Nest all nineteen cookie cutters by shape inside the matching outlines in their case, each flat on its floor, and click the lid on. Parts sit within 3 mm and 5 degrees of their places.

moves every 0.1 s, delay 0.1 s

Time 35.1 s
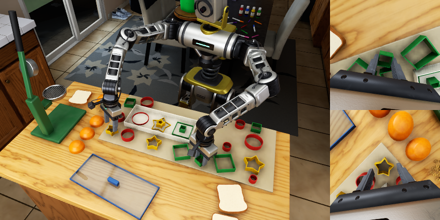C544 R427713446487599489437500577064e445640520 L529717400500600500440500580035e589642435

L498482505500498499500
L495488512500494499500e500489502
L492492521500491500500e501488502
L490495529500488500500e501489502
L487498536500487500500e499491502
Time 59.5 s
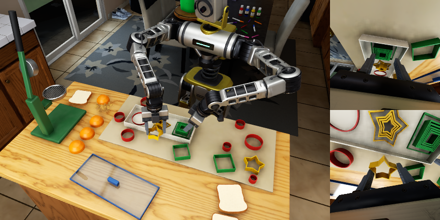C544 R481708433502598482599500511064e459640508 L519708440462591519454500411041e608639437

R511500542501508500500 L538501464494515491500
R510501537501507499500 L540501462493514491500
R508502530501506499500 L540501461493514491500e508495503
R505503520500505500500 L540501461493515492500
R503504512500503500500 L540501461492515492500
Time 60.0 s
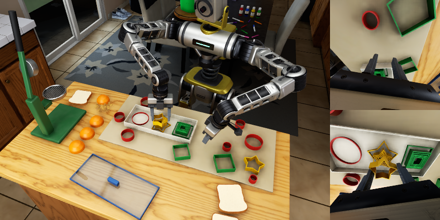C544 R486708452500598482600500498064e449632518 L540708420483597516431500427039e614639438

R502504505 L541502460491514492500
R500504501 L540501460491514493500
R500504500 L539500459491515494500
R500503500 L538500459490515494500
R500503500 L537501461490514494500
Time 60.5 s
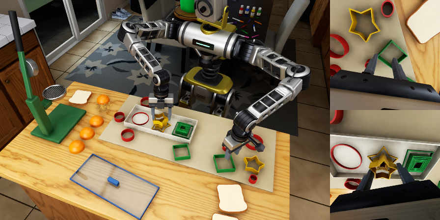C544 R487710454500598482600500496064e448632519 L562708398498600503414500449039e618639440

L535501464490514495500e508500503
L529503469491513496500e507500503
L523506475492511497500e507502503
L516510483494508498500
L509511490495505499500
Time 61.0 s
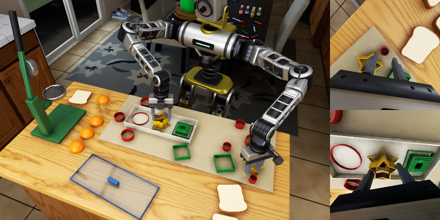C544 R487711454500598482600500496064e448632519 L578710381504599486404500471039e622640441

L503508495
L501505499499501500500
L500502500
hold
hold
R500501500 L499501499
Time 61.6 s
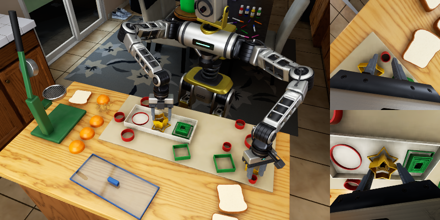C544 R487711454500598482600500496064e448632519 L580713379504598483403500475039e623642441

R499503500 L498502499
R499505500 L498504499
R500507500 L499505499
R500509500 L500506500
R500509500 L500508500
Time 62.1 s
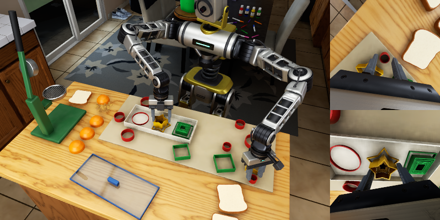C544 R487713454500598483600500496064e448633519 L579715378504598483403500475039e622642441

R500509500 L500508500
R501509500 L500506500
R501507500 L500504500
R500504500 L500503500
hold
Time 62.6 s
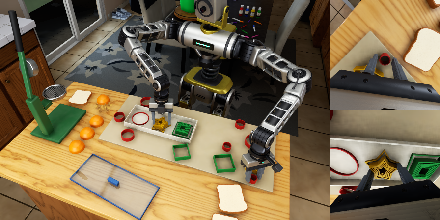C544 R487718454500598482600500496064e448636518 L579719379504598483403500475039e622644441

R500501500
R500500500500499500510 L500500500501500500479
R500500500500499500507
hold
hold
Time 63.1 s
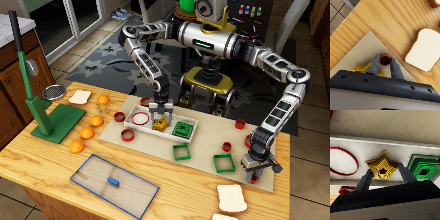C544 R487718454500598482600500497071e448636518 L579719378504599484403500474029e621644440

R500499500 L500499500
R500494501 L500494500
R500487500 L500488500
R500479500 L500481501
R500476501 L499478501
R495484505501499500500 L495482504500503500500
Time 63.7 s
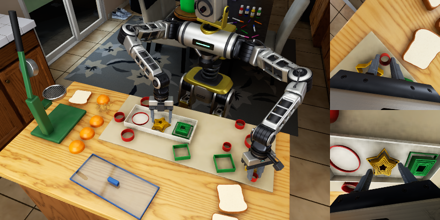C544 R487713454500598482600500497071e448634519 L579714379504599484403500475029e622642441

R491495510502497500496 L489488508500507500500
R484500519502494500500 L480493514500512499500
R477500527502493500497e482496525 L471495519500515500500
R470499533503492500500 L463497525500517500500
R467499538504492500500 L459499529500517500500e489493497
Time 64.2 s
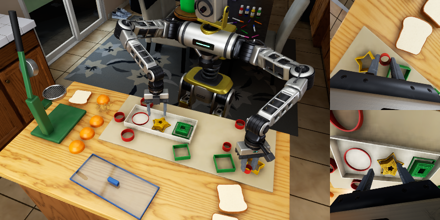C544 R480709462501599485600500504064e442631527 L571708384502599483400500491029e622640441

R466499540504492500500 L457501530500517500500e485492496
R465499540503492501500 L457500530500517500500
R465499540503492501500 L457500531501516500500
R465498540503492501500 L457500531501516501500
R465499540504492501500 L457500530500517501500
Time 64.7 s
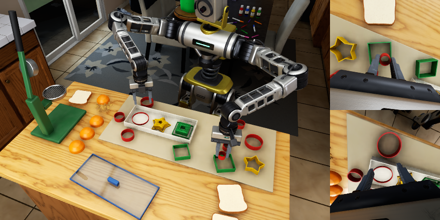C544 R461708484502600491598500520064e430632551 L547707401497599483403501523029e613637439

R465499539504492501500e494505544 L458500530500517500500
R466499538504492501500e497506542 L458500531500517500500
R468498536503492501500e500508539 L457500531500517500500
R473499530503493501500e501511532 L457500531500517500500e465497499
R479499523503494502500e501514524 L457500530501516501500e465496501
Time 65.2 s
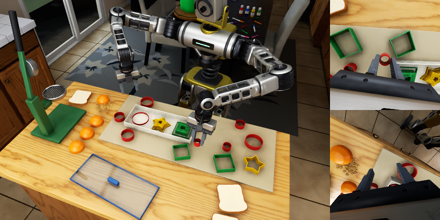C544 R442707505501600497594500535064e427636576 L524707418491598485415501553029e598635436

R486500516502496501500 L457500530501516501500e463498503
R492500510501497501500 L458500531500517500500e463502504
R496500504 L458500531500517500500
R499500501 L458500530500517501500
L458500530500517501500
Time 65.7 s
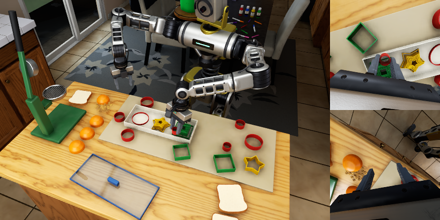C544 R435707513500600499591500542064e428640584 L502707433488599489434500575029e577635438

L457500531500516500500
L457500531500516500500
L458500531500517501500
L460500530500517501500
L462500528500516501500
